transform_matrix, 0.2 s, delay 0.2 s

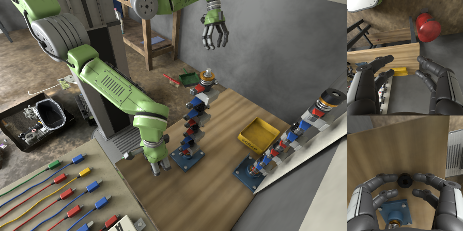R 495 -106 737, 0 0 -100, -98 18 0, 28, tips 19 -21 131, 18 23 131, -18 22 131, -18 -23 131. L 293 438 939, 44 -10 -89, 21 98 0, 50, tips 19 33 147, 18 -33 147, -18 -33 147, -18 33 147. Base. Camera 708 -250 1285, -46 48 -75, 68 74 5
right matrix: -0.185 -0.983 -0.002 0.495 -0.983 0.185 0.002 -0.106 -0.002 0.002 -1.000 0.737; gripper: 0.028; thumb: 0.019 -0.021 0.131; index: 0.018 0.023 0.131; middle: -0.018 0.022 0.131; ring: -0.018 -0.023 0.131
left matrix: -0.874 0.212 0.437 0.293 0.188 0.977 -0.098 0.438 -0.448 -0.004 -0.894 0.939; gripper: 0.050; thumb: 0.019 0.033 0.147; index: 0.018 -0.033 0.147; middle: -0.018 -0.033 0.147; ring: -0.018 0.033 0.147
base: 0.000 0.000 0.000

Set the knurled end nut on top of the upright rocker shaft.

right matrix: -0.185 -0.983 0.000 0.495 -0.983 0.185 0.003 -0.105 -0.002 0.001 -1.000 0.719; gripper: 0.016; thumb: 0.019 -0.022 0.130; index: 0.018 0.014 0.130; middle: -0.018 0.014 0.130; ring: -0.018 -0.014 0.130
left matrix: -0.874 0.212 0.438 0.293 0.188 0.977 -0.098 0.438 -0.449 -0.004 -0.894 0.939
